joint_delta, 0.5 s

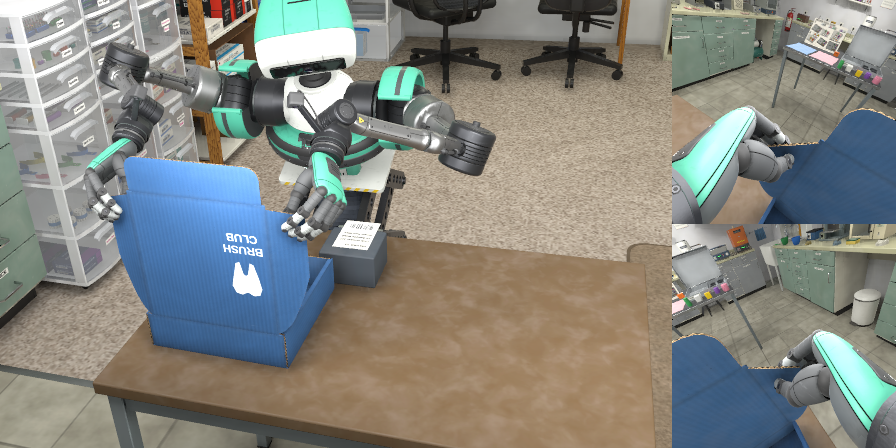R joints 150 41 -117 88 71 -51 123, 761 -160 290, 55 53 -64, 69 -72 -1, 0, tips 14 40 123, 21 52 125, 4 56 126, -13 62 122, -27 50 109. L joints 114 40 -67 88 47 -73 109, 764 156 293, 56 -52 -64, -68 -73 -1, 0, tips 14 -40 123, 21 -53 125, 4 -56 126, -12 -60 122, -28 -51 109. Torso joints 80. Base. Camera 1814 587 926, -83 -27 -49, -29 96 -5

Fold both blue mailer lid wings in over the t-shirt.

R503451499499469431603500t505506498i500496498m501493497r500496499 L515450482490447426582500t505494499i500506498m500507497r501506498l500500500 B500500500
